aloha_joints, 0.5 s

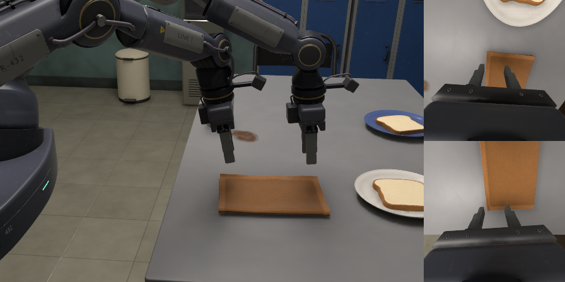R joints -49 86 -2 41 -22 61 55, 497 272 84, 20 2 -98, 7 -100 0, 45. L joints 7 63 -1 50 -21 59 5, 668 283 84, 10 0 -99, 7 -100 0, 45. Torso joints 487. Camera 531 -668 532, -7 91 -41, 100 8 1
[0.118, 1.103, -0.023, 0.880, -0.371, 1.036, 0.093, 0.41, -0.857, 1.500, -0.037, 0.715, -0.379, 1.073, 0.954, 0.41, 0.487]

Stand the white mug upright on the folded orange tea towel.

[0.112, 1.075, -0.021, 0.874, -0.366, 1.074, 0.085, 0.41, -0.864, 1.482, -0.033, 0.690, -0.372, 1.118, 0.945, 0.41, 0.487]
